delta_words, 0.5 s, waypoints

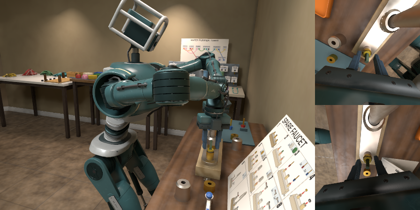R 211 349 744, 0 100 -1, 100 0 5, 38. L 271 348 935, 1 100 -1, -100 0 -6, 38. Base. Camera 458, 1 26 97, 100 -3 0

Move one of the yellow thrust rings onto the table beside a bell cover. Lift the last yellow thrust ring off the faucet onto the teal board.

R down 10 tipaway 0 L down 11 cw 1
